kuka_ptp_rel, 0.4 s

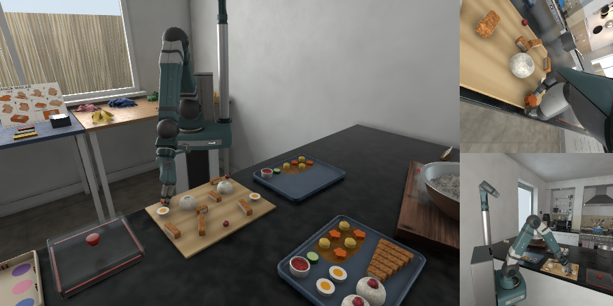R joints 5 21 126 -7 -25, 560 -48 24, 7 -27 -96, 97 25 0, 15, tips 15 26 125, 15 68 126, 6 43 74. Torso joints 640. Base. Camera 1297 139 523, -91 4 -42, 5 100 -1

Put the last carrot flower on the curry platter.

PTP_REL {A1 -0.02, A2 -0.91, A3 -0.05, A4 0.94, A5 0.02}
GRIP(0.0)
SET_thumb({thumb_x 0.4, thumb_y 2.4, thumb_z -0.8})
SET_index({index_x 0.0, index_y -4.4, index_z -1.7})
SET_middle({middle_x 0.1, middle_y 0.0, middle_z -3.1})
